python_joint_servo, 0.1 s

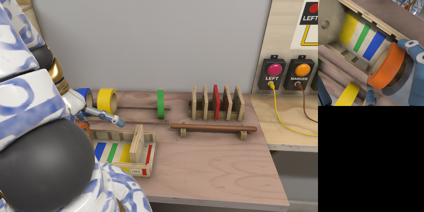R joints -55 28 -27 130 -4 33 -56, 353 107 82, 0 -29 -96, -1 96 -29, 142, tips 0 -112 126, 57 30 146, -56 30 146. Torso joints 554. Base. Camera -113 -163 527, 81 11 -58, 11 -99 -4
arm.servo_j([-0.963, 0.490, -0.465, 2.274, -0.077, 0.578, -0.978])
arm.gripper.move(0.142)
arm.move_thumb(0.000, -0.112, 0.126)
arm.move_index(0.057, 0.030, 0.146)
arm.move_middle(-0.056, 0.030, 0.146)
torso.move(0.554)
base.move(0.000, 0.000, 0.000)

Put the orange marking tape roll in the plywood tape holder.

arm.move_thumb(0.000, -0.111, 0.127)
arm.move_index(0.063, 0.034, 0.146)
arm.move_middle(-0.062, 0.034, 0.146)
